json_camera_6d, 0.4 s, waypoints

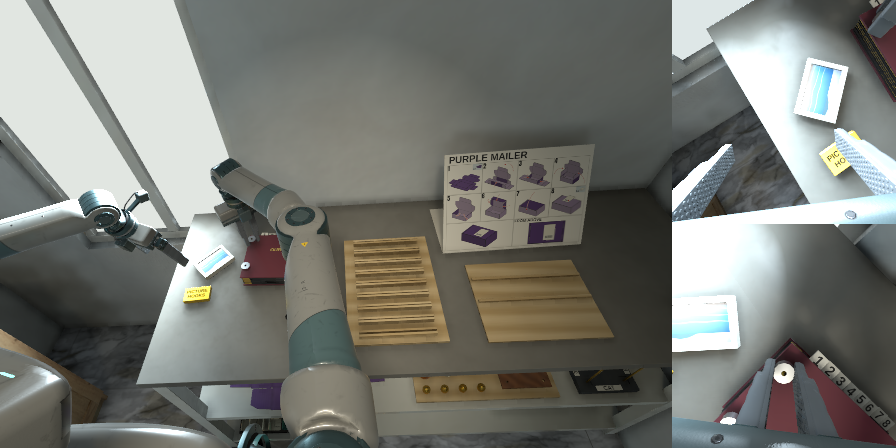R -263 47 1122, 6 67 74, 83 -45 33, 23. L -494 89 1037, 16 48 86, 92 24 -30, 128. Base. Camera 907, -6 -67 -74
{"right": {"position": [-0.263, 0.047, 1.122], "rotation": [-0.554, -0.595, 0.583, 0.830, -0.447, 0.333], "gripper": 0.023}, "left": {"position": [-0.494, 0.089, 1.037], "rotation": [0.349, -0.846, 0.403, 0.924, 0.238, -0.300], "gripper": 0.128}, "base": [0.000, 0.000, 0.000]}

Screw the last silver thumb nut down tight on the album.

{"right": {"position": [-0.263, 0.047, 1.122], "rotation": [0.358, -0.709, 0.608, 0.931, 0.225, -0.287], "gripper": 0.000}, "left": {"position": [-0.494, 0.090, 1.037], "rotation": [0.350, -0.846, 0.403, 0.924, 0.239, -0.299], "gripper": 0.128}, "base": [0.000, 0.000, 0.000]}
